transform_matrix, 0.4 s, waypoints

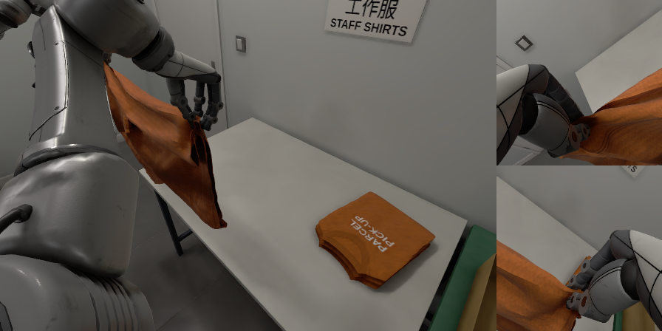R 577 -290 560, 1 1 -100, 100 -1 1, 0, tips 17 41 134, 26 53 135, 6 53 135, -11 51 132. L 582 282 559, 0 0 -100, -100 0 0, 0, tips 18 -48 131, 18 -65 136, 6 -62 136, -12 -57 131. Base. Camera 350 -673 792, 53 57 -63, 72 -70 -2
right matrix: 0.007 1.000 0.006 0.577 1.000 -0.007 0.005 -0.290 0.006 0.006 -1.000 0.560; gripper: 0.000; thumb: 0.017 0.041 0.134; index: 0.026 0.053 0.135; middle: 0.006 0.053 0.135; ring: -0.011 0.051 0.132
left matrix: -0.004 -1.000 -0.002 0.582 -1.000 0.004 0.000 0.282 0.000 0.002 -1.000 0.559; gripper: 0.000; thumb: 0.018 -0.048 0.131; index: 0.018 -0.065 0.136; middle: 0.006 -0.062 0.136; ring: -0.012 -0.057 0.131
base: 0.000 0.000 0.000

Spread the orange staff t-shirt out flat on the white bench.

right matrix: 0.007 1.000 0.004 0.579 1.000 -0.007 0.006 -0.291 0.006 0.004 -1.000 0.560; thumb: 0.023 0.082 0.112; index: 0.018 0.030 0.123; middle: 0.005 0.040 0.128; ring: -0.011 0.052 0.132
left matrix: -0.004 -1.000 -0.003 0.583 -1.000 0.004 0.002 0.281 -0.002 0.003 -1.000 0.559; thumb: 0.021 -0.076 0.115; index: 0.022 -0.039 0.125; middle: 0.006 -0.050 0.130
base: -0.059 0.005 0.000
